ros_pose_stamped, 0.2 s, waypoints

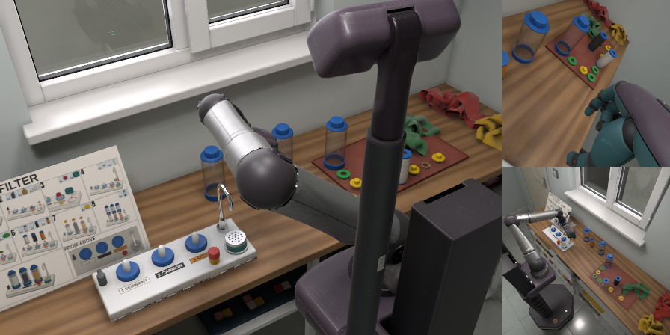R 449 79 1041, -4 -1 -100, 13 -99 0, 36, tips 15 11 125, 15 81 125, 6 44 74, -10 41 66, -21 39 59. Base. Camera -507 595 1868, 70 -37 -61, -49 -87 -4
pose: {position: {x: 0.4487, y: 0.0786, z: 1.0411}, orientation: {x: 0.998, y: 0.066, z: -0.022, w: 0.001}}
gripper: {position: 0.0362}
thumb: {thumb_x: 0.0151, thumb_y: 0.0115, thumb_z: 0.1246}
index: {index_x: 0.0150, index_y: 0.0815, index_z: 0.1254}
middle: {middle_x: 0.0061, middle_y: 0.0439, middle_z: 0.0735}
ring: {ring_x: -0.0101, ring_y: 0.0405, ring_z: 0.0657}
little: {little_x: -0.0212, little_y: 0.0391, little_z: 0.0595}
base: {forward: 0.0000, left: 0.0000, turn_left: 0.000}

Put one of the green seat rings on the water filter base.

pose: {position: {x: 0.4426, y: 0.0157, z: 1.0204}, orientation: {x: 0.993, y: 0.109, z: -0.036, w: 0.005}}
gripper: {position: 0.0284}
thumb: {thumb_x: 0.0151, thumb_y: 0.0156, thumb_z: 0.1245}
index: {index_x: 0.0150, index_y: 0.0772, index_z: 0.1253}
middle: {middle_x: 0.0061, middle_y: 0.0439, middle_z: 0.0739}
ring: {ring_x: -0.0102, ring_y: 0.0405, ring_z: 0.0661}
little: {little_x: -0.0210, little_y: 0.0391, little_z: 0.0589}
base: {forward: 0.0000, left: -0.0001, turn_left: 0.000}
